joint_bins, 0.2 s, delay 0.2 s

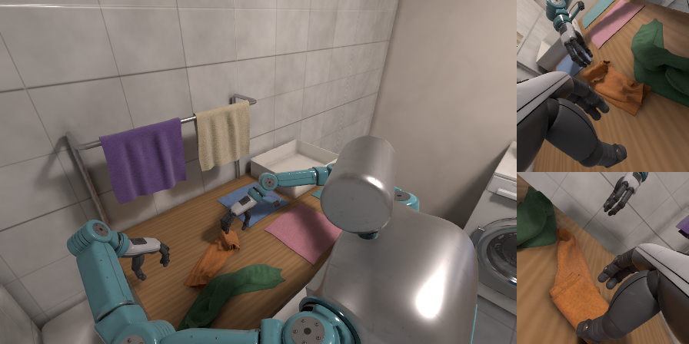R joints 91 36 -82 89 106 -40 -33, 587 -35 66, 9 30 -95, 28 91 31, 61, tips 15 9 125, 21 85 126, 4 85 125. L joints 89 40 -48 61 100 -100 -68, 597 286 132, 0 -1 -100, 1 100 -1, 50, tips 15 -14 124, 21 -79 126, 4 -79 125. Torso joints 184. Base. Camera 30 456 762, 57 -64 -51, -75 -66 -1

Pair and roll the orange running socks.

124 127 122 130 112 140 143 164 128 128 128 128 128 128 128 128 128 128 128 128 128 128 128 128 134 128 128 128 128 128 128 128 128 128 128 128 128 128
